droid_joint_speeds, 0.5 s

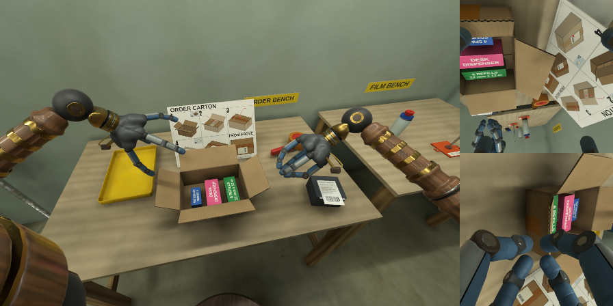R joints 55 68 -80 105 111 -83 -17, 600 -115 186, -24 67 -71, 49 71 50, 19, tips 0 -19 179, 20 0 179, 0 20 179, -20 0 179. L joints 89 75 -78 128 93 -71 -75, 585 347 256, 40 -46 -79, 42 86 -29, 195, tips 0 110 179, 110 0 179, 0 -110 179, -110 0 179. Torso joints 262. Base. Head 9 45. Camera 116 14 730, 70 12 -71, 16 -99 0

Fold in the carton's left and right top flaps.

[-0.02, -0.16, -0.19, -0.01, -0.19, 0.14, -0.05, 0.90, 0.000, 0.000, 0.000, 0.000, 0.000, 0.000, 0.000, 0.000, 0.000, 0.000, 0.000, 0.000, 0.07, -0.14, -0.19, -0.02, -0.16, 0.06, -0.11, 0.00, 0.000, 0.000, 0.000, 0.000, 0.000, 0.000, 0.000, 0.000, 0.000, 0.000, 0.000, 0.000, 0.000, 0.000, 0.000, 0.000, 0.00, 0.00]
